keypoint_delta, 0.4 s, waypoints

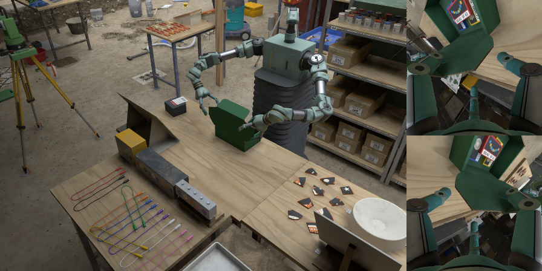R 0 1065 1676, 40 71 -58, 47 -70 -54, 95, tips 0 -56 147, 48 28 147, -48 28 147. L 208 1064 1460, -57 71 41, 52 70 -50, 96, tips 0 55 147, 49 -28 147, -48 -28 147. Base. Camera 2030, -2 60 80, 100 4 0

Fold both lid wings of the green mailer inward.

R525506500485499490456497472t500500500i500500500m500500500 L501506524490501484468491461t500500500i500500500m500500500 B500500500
